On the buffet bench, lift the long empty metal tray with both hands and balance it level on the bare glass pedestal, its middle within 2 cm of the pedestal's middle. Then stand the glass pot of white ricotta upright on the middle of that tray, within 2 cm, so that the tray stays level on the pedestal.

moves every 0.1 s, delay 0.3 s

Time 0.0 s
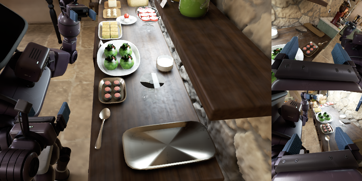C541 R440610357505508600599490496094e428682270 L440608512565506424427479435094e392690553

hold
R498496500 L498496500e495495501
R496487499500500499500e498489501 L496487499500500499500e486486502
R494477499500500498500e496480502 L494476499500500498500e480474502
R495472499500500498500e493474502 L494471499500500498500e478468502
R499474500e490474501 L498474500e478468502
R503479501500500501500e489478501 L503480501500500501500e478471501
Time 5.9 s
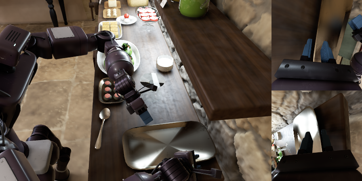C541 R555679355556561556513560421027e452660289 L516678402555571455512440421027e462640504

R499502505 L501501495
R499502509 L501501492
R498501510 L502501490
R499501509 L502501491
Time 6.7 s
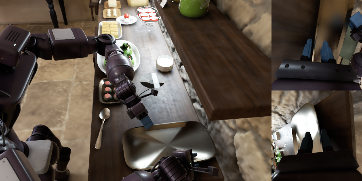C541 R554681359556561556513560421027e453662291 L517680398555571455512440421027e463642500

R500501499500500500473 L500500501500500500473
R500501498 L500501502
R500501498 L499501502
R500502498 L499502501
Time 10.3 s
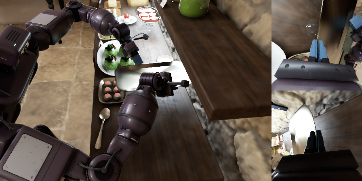C541 R542655432560560553509560421004e477655334 L507654476551571452510440421004e416617553

hold
R499499501
R499500501 L499499497
R499502501 L499501497
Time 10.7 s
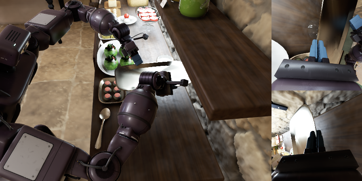C541 R542655432560560553509560421004e477655335 L507654477551571452510440421004e416617553

R499503501 L499502498
R499503501 L500501498
R499503501 L500502497
R499504501 L500503497
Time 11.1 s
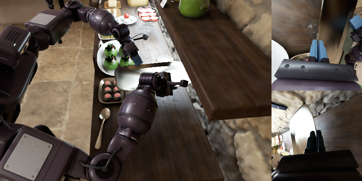C541 R542656432560560553509560421004e476655335 L507655477552571452510440421004e416618553

R499505501 L499504497
R499505502 L499504498
R499505501 L499504497
R500499501 L500499499501501499500
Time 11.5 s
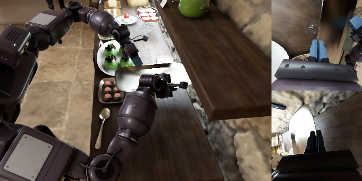C541 R542658432560560553509560421004e476656335 L507657477552571452510440421004e416618553

hold
hold
hold
hold
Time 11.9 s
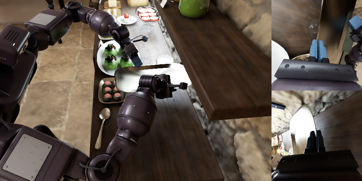C541 R542658432559561553509561421004e476657335 L507657477552571452510440421004e416618553

hold
R499499501500501501528 L500499497501502498528
hold
hold
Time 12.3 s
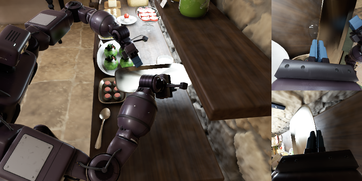C541 R542658432559561553509560421004e476657335 L507657477552571453511440421004e416618553

hold
L500500500500501500500
hold
hold
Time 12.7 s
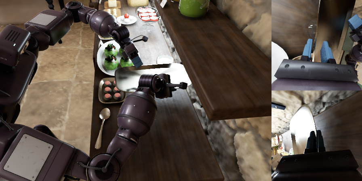C541 R542658433559561553508561421022e476657335 L507657476552571452508440420032e416619553

hold
R500498499 L499498503
R501497496 L499495507
R501494491 L498491516
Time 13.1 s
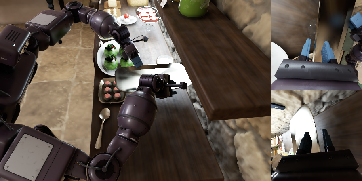C541 R542658433559561553508561421032e476657335 L507657476552571452508440420032e416619553

R501491486 L498486526501500500500
R503489481 L504488535505498498500
R505488476 L517496541511495496500
R513491472 L529505542516492494500
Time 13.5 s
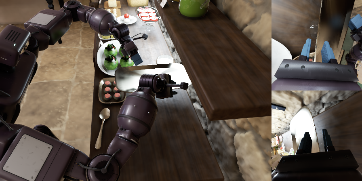C541 R542656429559561552508561421032e476656333 L507654482552571452508440420032e412617554

R524495473 L536509539520490493500
R533497477 L539509537522489492500
R538498480 L540509536522489492500e523505490
R537499482 L539509536522489492500
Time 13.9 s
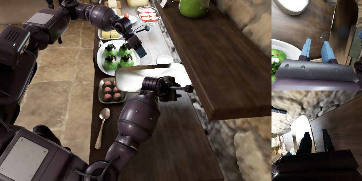C541 R549652418559561552508561421032e475653327 L518655500562575477514460409032e413616554

R534499485 L538509536522489492500
R528499487 L535508532520489492500
R523499490 L530506528518491493500
R517500492 L522504520514493495500
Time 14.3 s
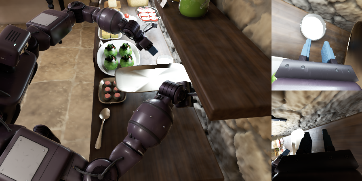C541 R564652411559561553508561421032e477650329 L534658515571570509525486404032e422620550

R512500495 L515502514509495497500
R507500497 L509502508505497498500
hold
hold
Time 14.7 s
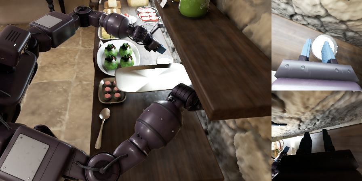C541 R570652408559561553508561421032e478648332 L541660523573563525533500406032e429623546

hold
hold
L501505501
L502511501
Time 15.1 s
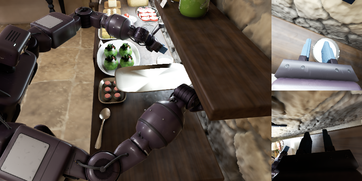C541 R571652408559561552508561421032e478648332 L542660523573562527534502406032e430624545

L503518501
L502521501e503506498
R500499500 L501519501
L500514501
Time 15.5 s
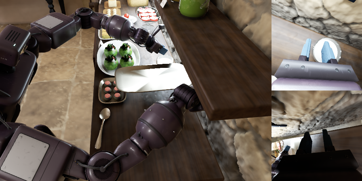C541 R571652408559561552508561421032e478648332 L543665524573562527534502406032e430626545

L500508500
hold
hold
hold
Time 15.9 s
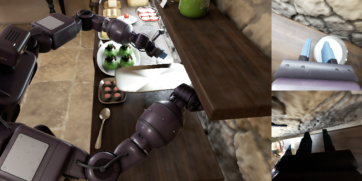C541 R571652408559561552508561421032e478648332 L543671524573562527534502406032e431628545

hold
hold
L500501500500500500468
hold
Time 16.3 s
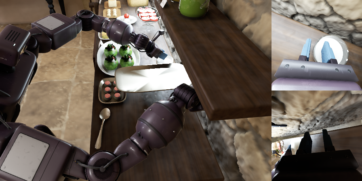C541 R571652408559561552508561421032e478648332 L543670524573562527534502406032e431628545

hold
hold
hold
hold
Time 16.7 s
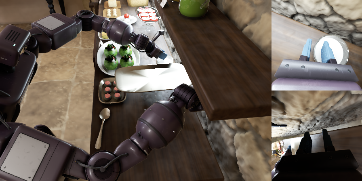C541 R571652408559561552508561421032e478648332 L543671524574562527534501406012e431628545

hold
hold
hold
hold
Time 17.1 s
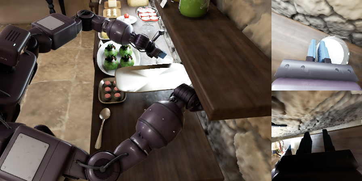C541 R571652408559561552508561421032e478648332 L544671524573562527534501406010e431628544

L498495498500500499500
L496490496499500499500
L492480494498500499500
L488471491497500498500
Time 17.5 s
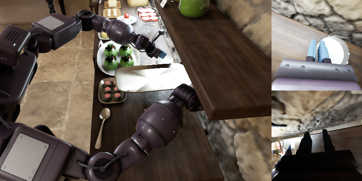C541 R571652408559561552508561421032e478648332 L543670524573562528534502406010e431628545

L482463488
L478461486
L476460485e486479507
L476459485e486479506
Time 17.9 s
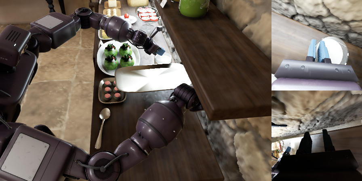C541 R571651408559561552508561421032e478647332 L538660520574562526534499406010e427623547

L475459484e487480505
L475461481
L480471473
L487480463
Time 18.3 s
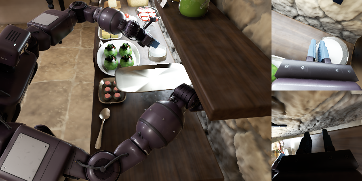C541 R571652408559561552508561421032e478647332 L527642513574561526534499406010e421615550

L493489454
L497496451e527501483
L499499451e529501480
L500500451e530502478
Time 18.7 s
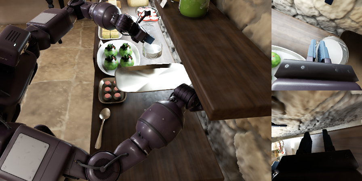C541 R571652408559561552508561421032e478648332 L522635498574562526534499406010e425613547

L499503451e531505476
L499507453e529506476
L499511460e524507479
L499513469e519508483
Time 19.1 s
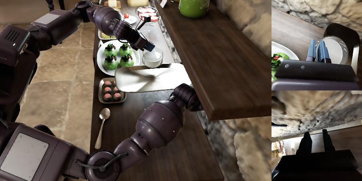C541 R571652408559561552508561421032e478647332 L522636481574562526534499406010e437614538

L499514480e512508488
L500510487499501500500e507506493
L500503494e503502497
Le501500499
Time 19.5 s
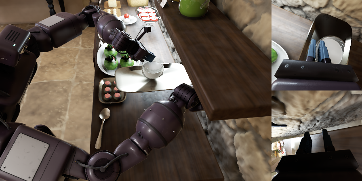C541 R571652408559561552508561421032e478648332 L522642467574562526534499406010e445617531

L500499500
hold
L499500500
L499501500
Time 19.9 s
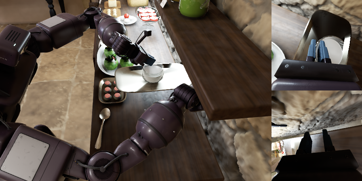C541 R571652408559561552508561421032e478648332 L522643466574562525534498406010e446618530

L499504500
L500505500
L500505499
L500504499
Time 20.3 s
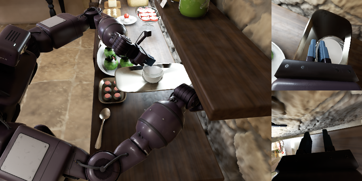C541 R571652408559561552508561421032e478648332 L522644466574562525534498406010e446618530

L499505500
L499499500
hold
hold
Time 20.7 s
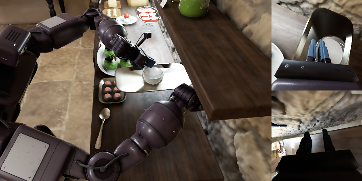C541 R571652408559561552508561421032e478647332 L522645466575562525534497406010e446619530

L500498500
hold
hold
L499500500
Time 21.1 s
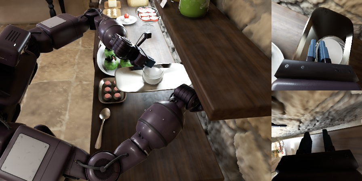C541 R571652408559561552508561421032e478648332 L522645466574562525534498406010e446619530

hold
hold
hold
L500501500500500500530
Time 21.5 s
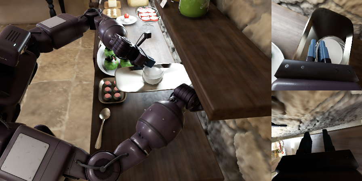C541 R571652408559561552508561421032e478648332 L522645466574562525534498406010e446619530

hold
hold
hold
hold
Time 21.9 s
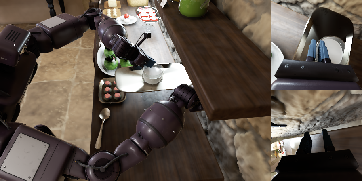C541 R571652408559561552508561421032e478648332 L522645466574562525534498406010e446619530

hold
hold
hold
hold
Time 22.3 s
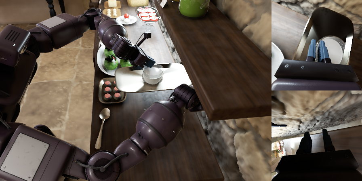C541 R571652408559561552508561421032e478648332 L522646466574562525534498406015e446619530

hold
L500499500
L500496499501499500500
L499491499
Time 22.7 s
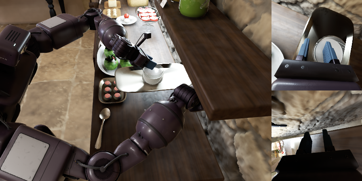C541 R571652408559561552508561421032e478648332 L522646466574562525534498406040e446619530

L497483499501499500500
L495476499501498500500
L490470496
L483467493501499500500
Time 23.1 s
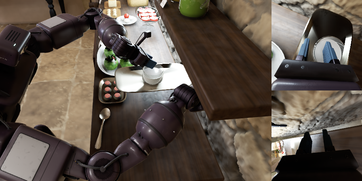C541 R571652408559561552508561421032e478648332 L521642465574562527535499406040e447618530

L476466491e498480498
L472467489
L469470488
L470474489
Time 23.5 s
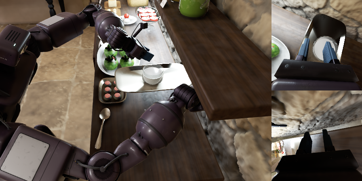C541 R571652408559561552508561421032e478648332 L513628462574561528536500407040e446612529

L474478490
L479482492e497482497
L485487494e496481497
L490492497e495483499
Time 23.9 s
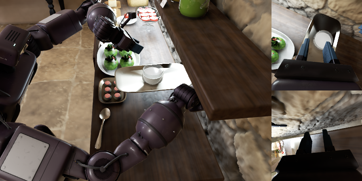C541 R571652408559561552508561421032e478648332 L503618459574561528536500407040e446605527

L495497498
hold
hold
hold
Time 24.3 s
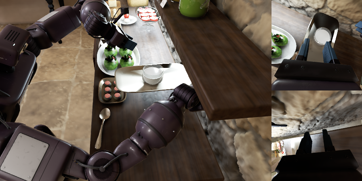C541 R571652408559561552508561421032e478648332 L498614457574561528536500407040e444599527

hold
hold
hold
hold
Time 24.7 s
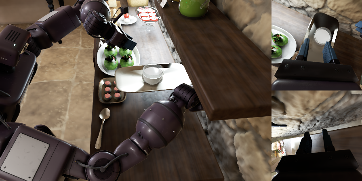C541 R571652408559561552508561421032e478648332 L498614457574561528536500407040e444599527

hold
hold
hold
hold
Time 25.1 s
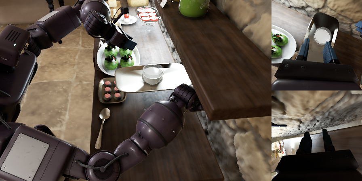C541 R571652408559561552508561421032e478648332 L498614457574561528536500407040e444599527

hold
hold
hold
hold
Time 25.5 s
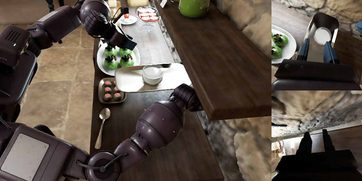C541 R571652408559561552508561421032e478648332 L498614457574561528536500407040e444599527

hold
hold
